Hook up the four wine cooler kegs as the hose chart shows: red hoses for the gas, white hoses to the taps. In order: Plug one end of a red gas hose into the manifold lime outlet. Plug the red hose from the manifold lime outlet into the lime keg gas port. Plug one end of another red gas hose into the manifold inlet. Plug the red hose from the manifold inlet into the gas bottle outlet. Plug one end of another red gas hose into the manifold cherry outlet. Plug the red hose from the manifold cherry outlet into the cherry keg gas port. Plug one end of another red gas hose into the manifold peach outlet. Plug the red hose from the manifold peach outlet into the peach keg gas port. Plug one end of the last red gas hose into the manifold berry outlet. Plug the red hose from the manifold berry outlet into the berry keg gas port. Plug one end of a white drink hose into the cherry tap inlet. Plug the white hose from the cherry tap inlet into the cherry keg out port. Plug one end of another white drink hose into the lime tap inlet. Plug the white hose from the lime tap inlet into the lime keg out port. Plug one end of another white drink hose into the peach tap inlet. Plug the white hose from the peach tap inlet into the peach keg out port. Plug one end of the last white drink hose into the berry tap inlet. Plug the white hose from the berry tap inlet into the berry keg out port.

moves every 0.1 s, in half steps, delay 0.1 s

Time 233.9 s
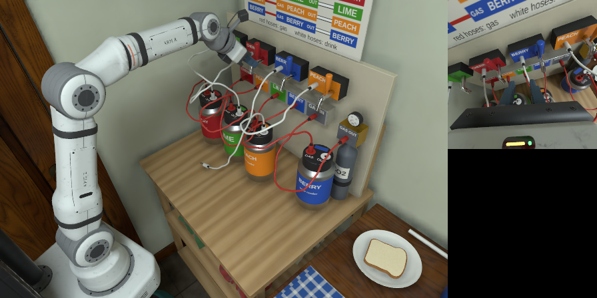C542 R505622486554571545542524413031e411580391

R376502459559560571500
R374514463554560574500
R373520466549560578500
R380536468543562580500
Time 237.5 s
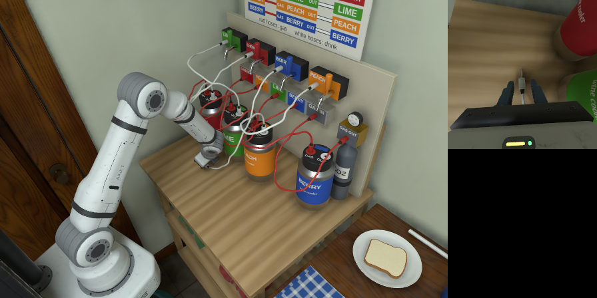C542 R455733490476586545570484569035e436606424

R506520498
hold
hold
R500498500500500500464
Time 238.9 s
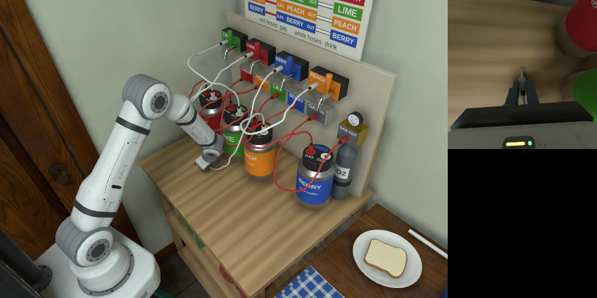C542 R456737489477587544571484569014e437608425

R451424465503488500500
R445414461503474500500
R446400458504458499500
R445386451508444497500
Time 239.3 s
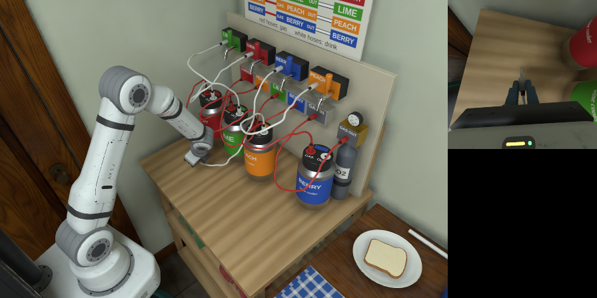C542 R445721482472586543562482577014e429597416

R452378444508436494500
R461376439507434492500
R467376437503436488500
R472376433499436483500
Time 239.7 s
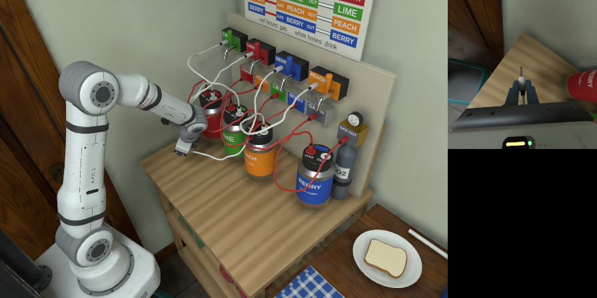C542 R435692469459586531516474595014e413582396

R476376433497436480500
R481376432493436478500
R485378431489438473500
R491378429485442471500
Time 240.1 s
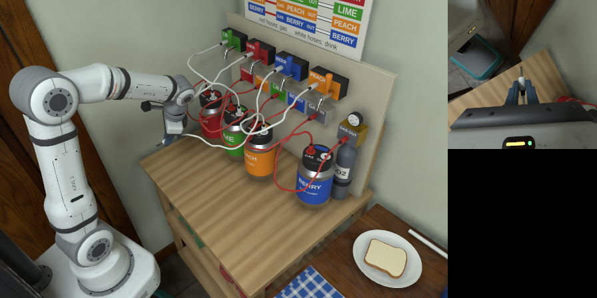C542 R431670456464592513475477594014e403577384

R509382423483450471500
R530388417481458472500
R557402416492458476500
R578420418505454481500
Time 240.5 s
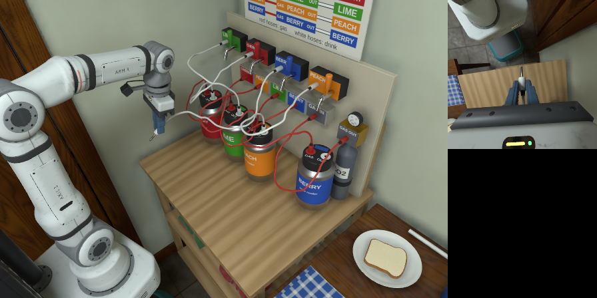C542 R434647440482598493442495581014e392575371

R601444421510452487500
R616462424508452491500
R624476428504450495500
R627482429501448494500
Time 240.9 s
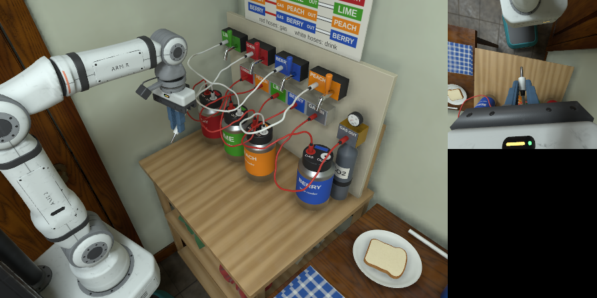C542 R458635422492600496415495552014e389575368

R627486429499444496500
R628486430498442497500
R629488429498440497500
R631488430496438495500
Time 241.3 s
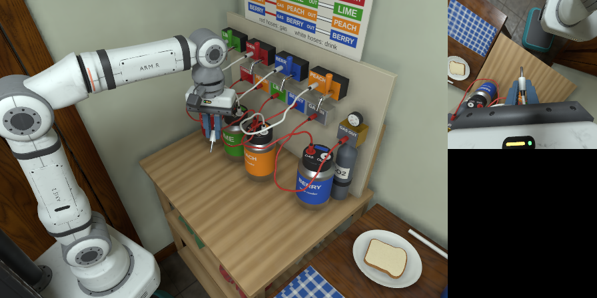C542 R480633410495600494402496519014e398576372

R632486442496434495500
R638488460497434492500
R644492494511462482500
R645494525527496472500
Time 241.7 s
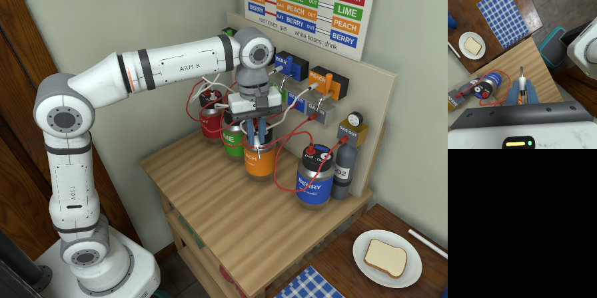C542 R511630401504600495403503474014e420580377

R636494560544524469500
R630496587553538470500
R622496601559546475500
R616496605561546478500
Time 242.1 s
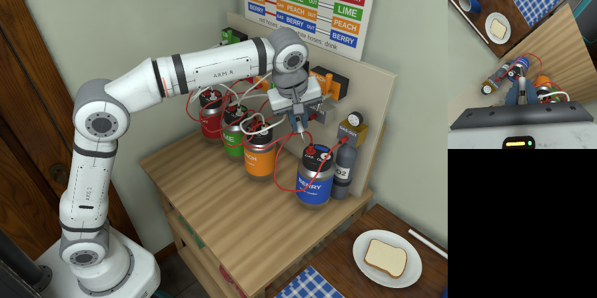C542 R534629414523595521403524497014e430584378

R608502602562544485500
R600514595558544494500
R580542575552544506500
R556566550545540513500
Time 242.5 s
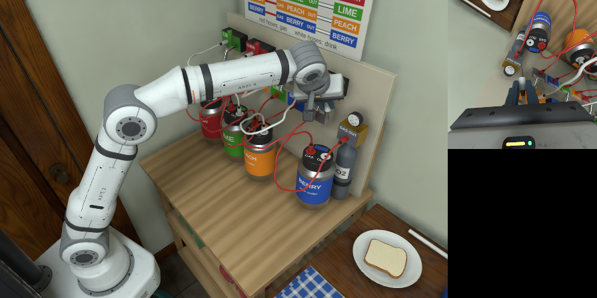C542 R555631434540579546410524538014e441590382

R529578525538536516500
R513580510528532517500
R504584502516520511500
R500584500
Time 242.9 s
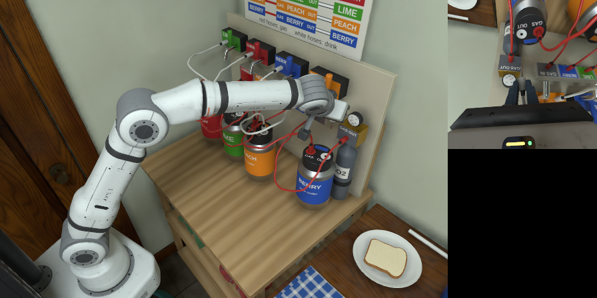C542 R561647439544572554421502562014e446594383

R500584497501502502500
R499582498
R499572498
R500554500
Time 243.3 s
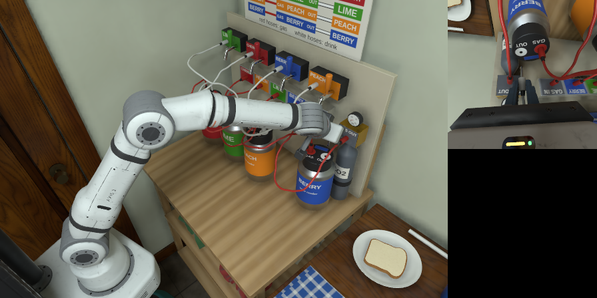C542 R561664439544571554422500563014e449596384

R500528500
hold
hold
R499500498
hold
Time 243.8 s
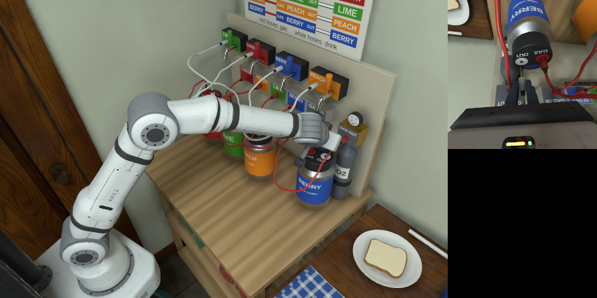C542 R561669439544571554422500563014e451597384

hold
R498504501
R496510501
R497514500
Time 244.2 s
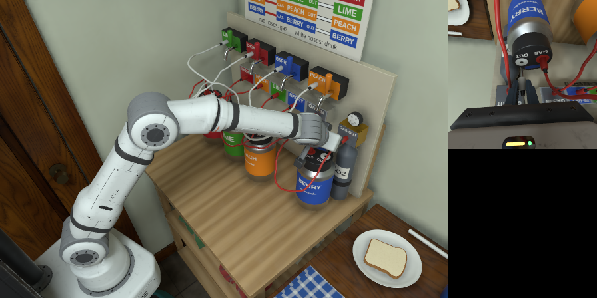C542 R561670439544571554422501563014e451597384

R499514498
R499516498498500501500
R498516501
R498510501
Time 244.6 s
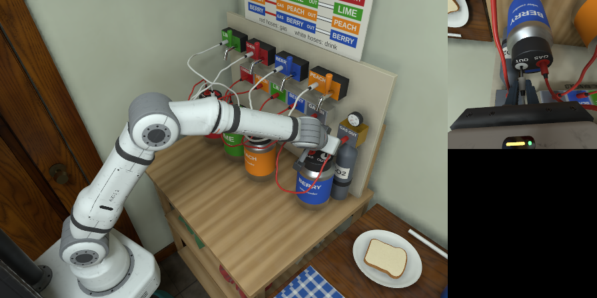C542 R561673439544572554422501563014e451598384

hold
hold
hold
R500510500
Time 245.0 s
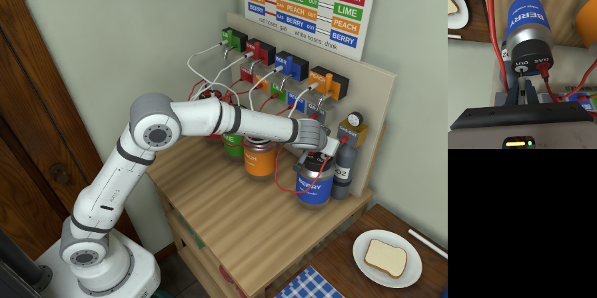C542 R561674439544572554422501563014e451598385

R500520500
R500528500
R499534498
R500536500
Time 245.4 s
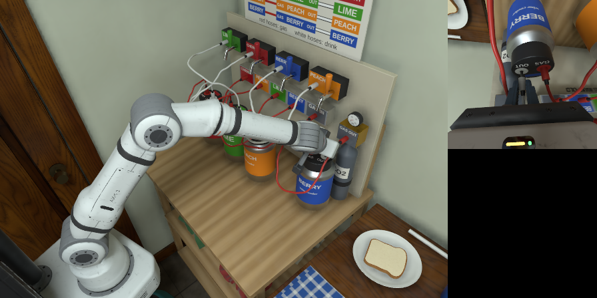C542 R561677439545571554422501563014e452599385

R500540500
R500538500
R500524500
R500510500
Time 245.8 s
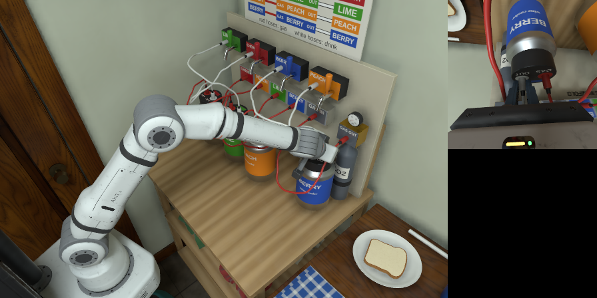C542 R561680439545571555422501563014e453600385

R500502500
R500500500
hold
hold
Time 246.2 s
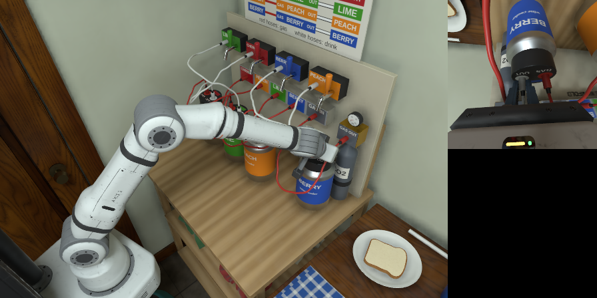C542 R561680439544571554422501563014e453600385

hold
R500500500500500500516
hold
hold
hold
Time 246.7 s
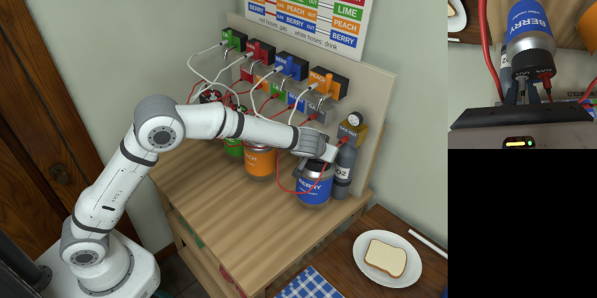C542 R561680439544571554422501563029e453600385

hold
hold
R500480500
R500448500
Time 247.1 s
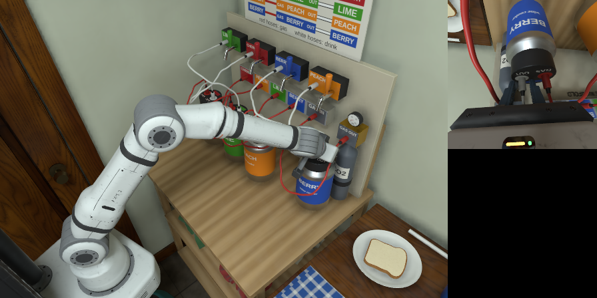C542 R560680439544572554422501563030e453600385

R498412497
R495388494
R484370479
R468368464
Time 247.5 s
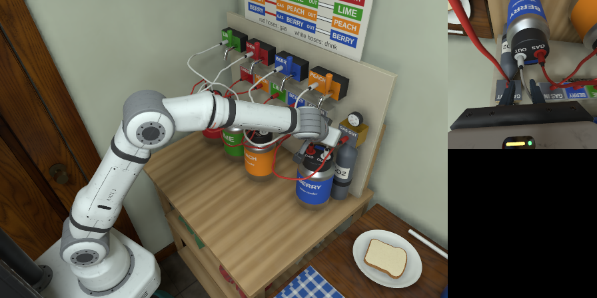C542 R560662438544572554422501563030e449596384

R455374454
R444380447
R430392438500498500540
R415414429500498500540
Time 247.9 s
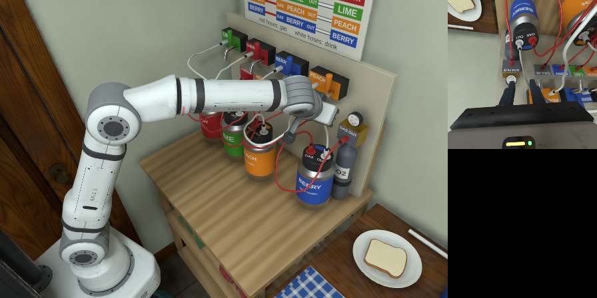C542 R550636428545571554422501563030e435587378

R403440423498500501540
R393462419498500501540
R388478419500500500538
R391486420
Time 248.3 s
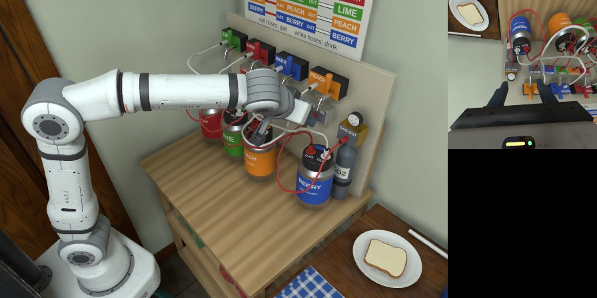C542 R529624412545571554422501563065e414578371

R408490432
R432494451
R462498474
R484502489
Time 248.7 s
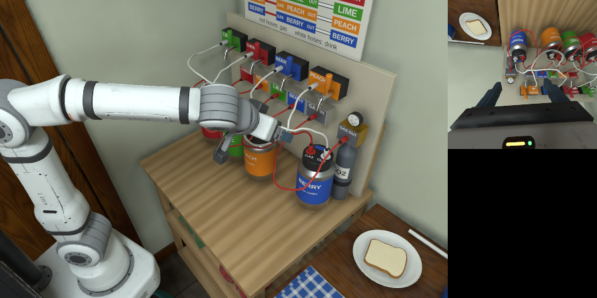C542 R512622399545571554422502563090e394575368

R498502497
hold
hold
hold
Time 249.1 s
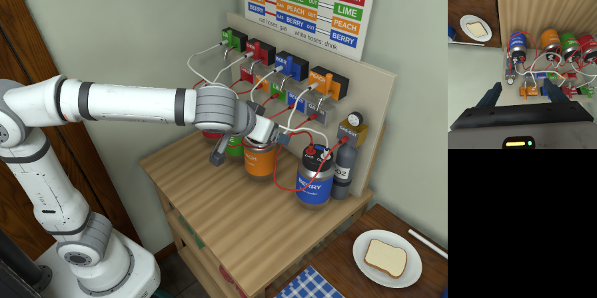C542 R511622398545571554422501563090e392575368

hold
hold
R501502502
hold
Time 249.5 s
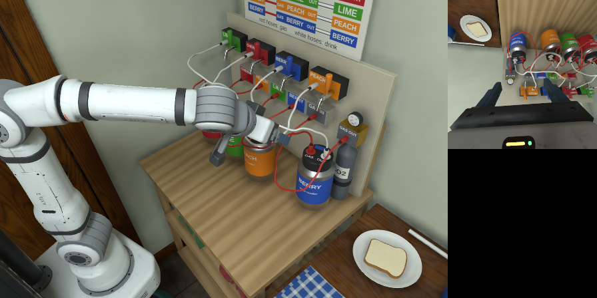C542 R511622399545571554422501563090e392575368

R500500500
hold
hold
hold
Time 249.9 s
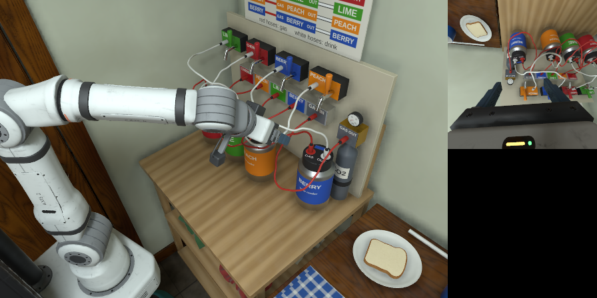C542 R511622399545571554422501563090e392575368

hold
hold
hold
hold
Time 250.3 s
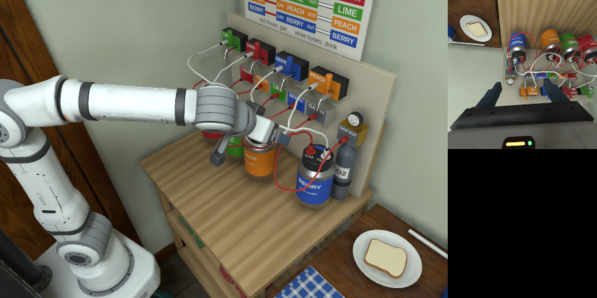C542 R511622399545571554422501563090e392575368

hold
hold
hold
hold
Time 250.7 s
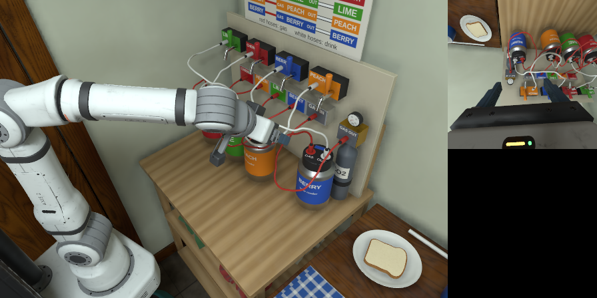C542 R511622399545571554422501563090e392575368

done
